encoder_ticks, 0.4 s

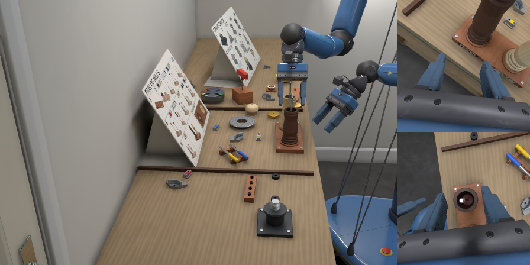R joints -30 19 95 20 -89 145, 522 124 983, 19 50 -85, 93 -36 0, 60. L joints -25 -25 121 -25 -58 -143, 417 147 897, 70 7 -71, 10 -100 0, 60. Torso joints 739. Base. Camera 1161 1468 1614, -21 -87 -45, -97 25 -4
1708,2270,3131,2271,1040,3700,60,1762,1761,3427,1763,1389,419,60,739,0,0,2048

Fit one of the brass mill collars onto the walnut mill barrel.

1816,2146,3305,2357,994,3627,60,1762,1761,3427,1763,1389,420,60,739,0,0,2048
